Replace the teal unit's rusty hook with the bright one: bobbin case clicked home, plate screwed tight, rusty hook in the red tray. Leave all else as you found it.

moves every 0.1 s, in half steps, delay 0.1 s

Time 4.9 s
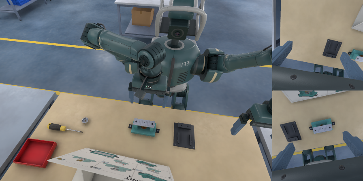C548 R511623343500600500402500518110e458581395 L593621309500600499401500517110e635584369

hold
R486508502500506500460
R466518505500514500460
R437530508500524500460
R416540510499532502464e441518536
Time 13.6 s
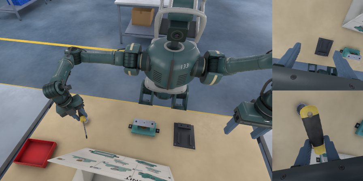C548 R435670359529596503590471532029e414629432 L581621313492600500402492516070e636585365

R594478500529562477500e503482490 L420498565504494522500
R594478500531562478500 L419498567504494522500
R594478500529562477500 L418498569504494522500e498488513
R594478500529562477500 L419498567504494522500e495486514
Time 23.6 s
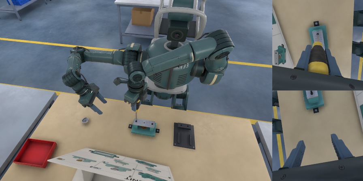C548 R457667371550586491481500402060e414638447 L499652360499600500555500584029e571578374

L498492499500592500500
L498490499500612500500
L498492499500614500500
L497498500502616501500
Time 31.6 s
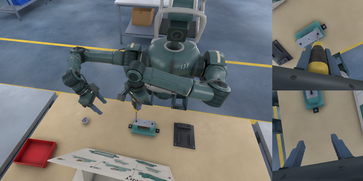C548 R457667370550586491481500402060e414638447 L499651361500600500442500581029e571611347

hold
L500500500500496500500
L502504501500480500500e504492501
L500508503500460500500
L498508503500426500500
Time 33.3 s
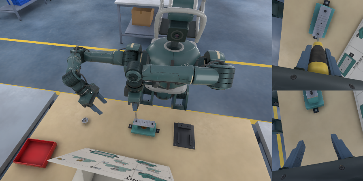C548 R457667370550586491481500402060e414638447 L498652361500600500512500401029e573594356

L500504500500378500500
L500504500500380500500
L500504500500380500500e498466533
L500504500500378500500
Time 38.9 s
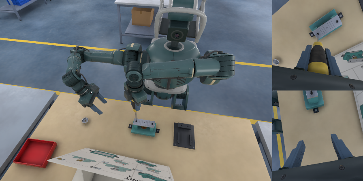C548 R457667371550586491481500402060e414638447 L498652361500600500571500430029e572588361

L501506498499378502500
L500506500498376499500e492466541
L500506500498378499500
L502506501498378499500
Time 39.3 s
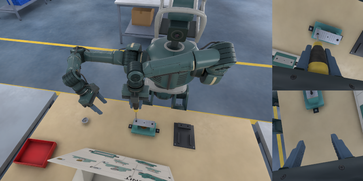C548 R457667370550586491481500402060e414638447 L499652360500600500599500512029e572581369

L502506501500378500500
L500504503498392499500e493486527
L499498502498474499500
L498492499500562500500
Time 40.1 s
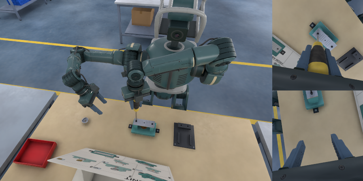C548 R457667370550586491481500402060e414638447 L499650360500600500599500514029e572584365

L497500500502616501500
L498500499500616500500
L500500500499614502500e501524478
L499500502502614501500
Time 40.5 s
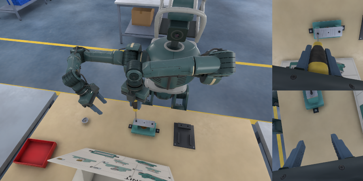C548 R457667370550586491481500402060e414638447 L498650360500600500576500435029e573590358

L499500502502616501500
L499500502500616500500
L500500503500614500500
L500500503500614500500e498516489
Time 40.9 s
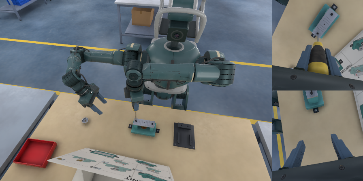C548 R457667370550586491481500402060e414638447 L498650361500600500502500400029e573597354

L500500503500616500500
L500500503500614500500
L502500501502616501500e499524487
L502500501502616501500
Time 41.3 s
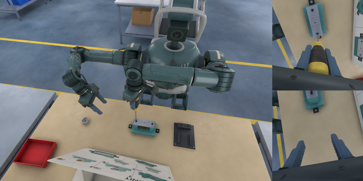C548 R457667370550586491481500402060e414638447 L498651361500600500426500432029e573601351

L504500501500616500500
L504500501500616500500
L503500500500614500500
L501502498500614500500
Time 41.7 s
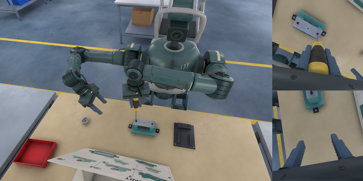C548 R457667370550586491481500402060e414639447 L499651361500600500401500512029e572607349

L501504498500616500500e496518492
L501502498500608500500
L502500501500568500500
L502500501500526500500
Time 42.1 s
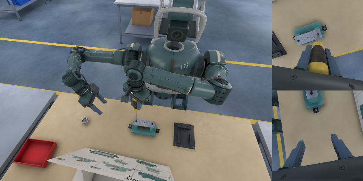C548 R457667370550586491481500402060e414638447 L499651361500600500438500578029e572610347

L500500500
hold
L500502500500496500500
L499506502500480500500
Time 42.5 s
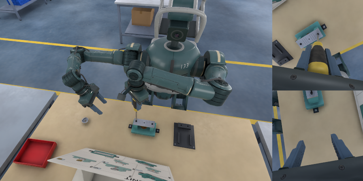C548 R457667370550586491481500402060e414638447 L499651361500600500442500581029e572610347

L499508502500458500500
L497508500500426500500
L497506500500396500500
L497506500500380500500
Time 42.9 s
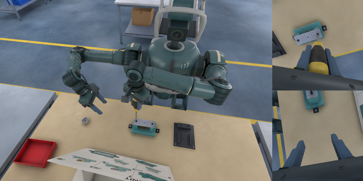C548 R457667371550586491481500402060e414638447 L499652361500600500414500552029e572608348

L497506500500378500500
L496506499500376500500e502472514
L496506499500376500500
L496506499498378499500
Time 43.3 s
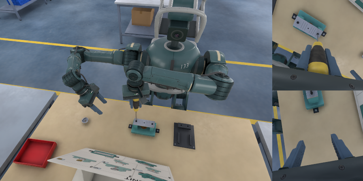C548 R457667371550586491481500402060e414639447 L499652361500600500406500465029e572603351

L496506499498378499500
L497506498500376500500
L498506499499378502500
L498506499497376500500e505466521
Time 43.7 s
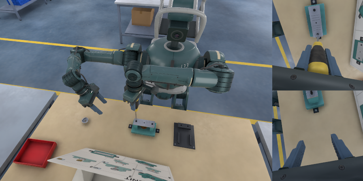C548 R457667371550586491481500402060e414638447 L498652361501600500457501410029e572599353

L498506499498378499500
L500506497500378500500
L500506497500376500500
L501506498498376499500e498466530
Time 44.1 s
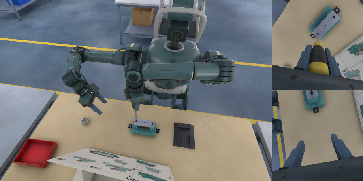C548 R457667371550586491481500402060e414638447 L498652360500600501554500416029e573591358

L500506500498378499500
L500506500498378499500
L500506500498378499500
L502506501498376499500
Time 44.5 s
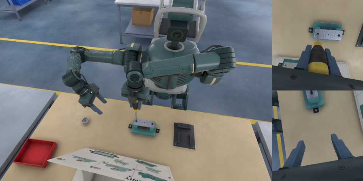C548 R457667371550586491481500402060e414638447 L499651360500600500599500489029e572584365

L502506501498376499500
L500506503498378499500e489470549
L500504503498394499500
L499498502500474500500
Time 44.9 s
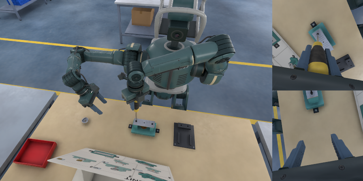C548 R457667371550586491481500402060e414638447 L499651360500600500571500570029e570578374

L498492499502560501500
L498490499502606501500
L498494499502614501500
L498500499502614501500
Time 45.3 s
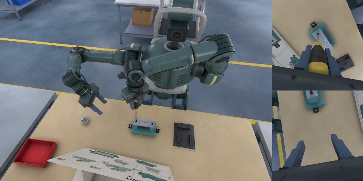C548 R457667370550586491481500402060e414638447 L499650360500600500594500534029e572582368

L498500499502614501500
L497500500500614503500e503524472
L499500502499616502500
L499500502500616500500
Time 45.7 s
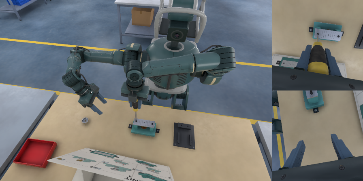C548 R457667370550586491481500402060e414638447 L498650360500600500588500453029e573588361

L499500502500616500500
L499500502502614501500
L500500503502616501500
L499500502502614501500
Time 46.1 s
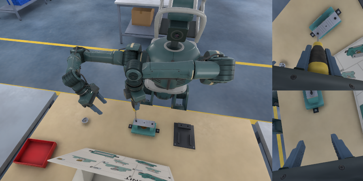C548 R457667370550586491481500402060e414638447 L498650361500600500522500402029e573595355

L500500503500614500500e498522486
L500500503500614500500
L500500503502616501500
L502500501502616501500
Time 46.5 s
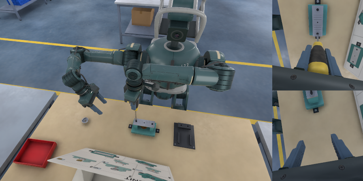C548 R457667371550586491481500402060e414638447 L498650361500600500442500418029e572600352

L503500500500616500500
L502500501500614500500
L502500501502616501500e499518492
L503502500502616501500
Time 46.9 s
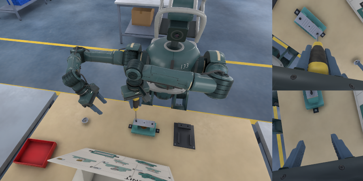C548 R457667371550586491481500402060e414638447 L499650361500600500400500490029e572606349

L503502500500614500500
L503502500500616500500
L502502501500610500500e498512496
L500502500500568500500
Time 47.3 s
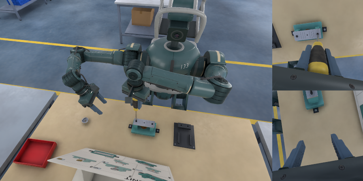C548 R456667370550586491481500402060e414638447 L499651361500600500427500568029e571610348

L500500500500524500500
hold
hold
L500504500500482500500
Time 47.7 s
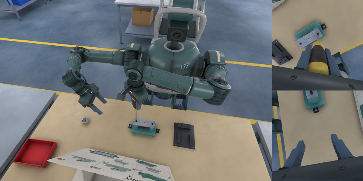C548 R457667370550586491481500402060e414638447 L499651361500600500442500581029e571610348

L500508500499458502500
L500508500500424500500e508484503
L499504502500398500500e507476508
L497504500500386500500
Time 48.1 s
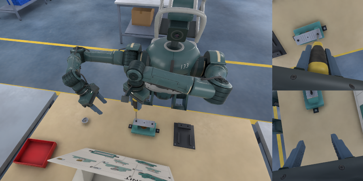C548 R457667371550586491481500402060e414638447 L499652361500600500415500552029e572607348

L497504500500380500500
L497504500500380500500
L497504500500380500500
L496504499500380500500e501472516
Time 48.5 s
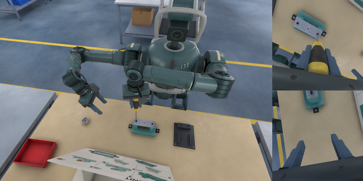C548 R457667371550586491481500402060e414638447 L499652361500600500405500469029e573602351

L497504498500382500500
L498504499500380500500
L498504499500380500500
L498504499500382500500e502468521
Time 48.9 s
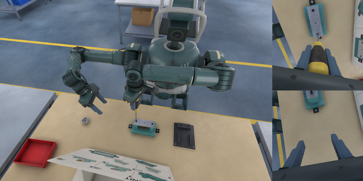C548 R457667371550586491481500402060e414638447 L499651361500600500462500407029e573596354

L498504499500382500500
L498504499500382500500
L498504499498382499500
L498504499498382499500
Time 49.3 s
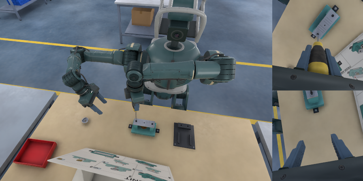C548 R457667371550586491481500402060e414638447 L499651361500600500546501411029e573590359

L501504498500380500500e498468533
L501504498500380500500
L502504501498382499500
L502504501498382499500
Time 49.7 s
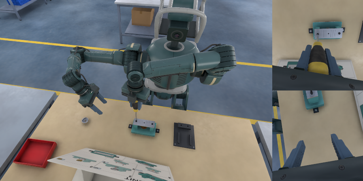C548 R457667371550586491481500402060e414639447 L499651360500600501597500477029e572583366

L502504501498380499500
L502504501500380500500
L502504501500382500500e490482530
L500504503500382497500
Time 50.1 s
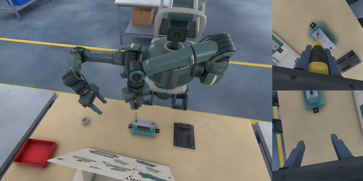C548 R457667371550586491481500402060e414638447 L499651360499600500580501560029e571578374

L500504503501390498500
L500504503500430500500
L500504503500472500500
hold
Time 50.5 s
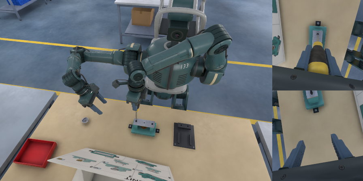C548 R457667371550586491481500402060e414638447 L499651361499600500529501596029e569576379

hold
L500498500
L500492500501504498500
L502486501500514500500
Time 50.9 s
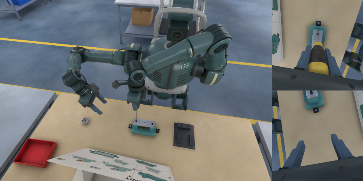C548 R456667370550586491481500402060e414638447 L499651361500600500529500596029e569576379

L503484500500530500500
L508486499500558500500
L512490497502584501500
L515494496502600501500
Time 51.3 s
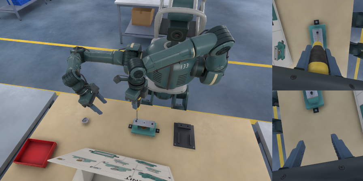C548 R456667371550586491481500402060e414638447 L501648361500600500564500577029e573577375

L517496497500608500500
L516500499500610500500
L517500497500614500500
L515500496502612501500
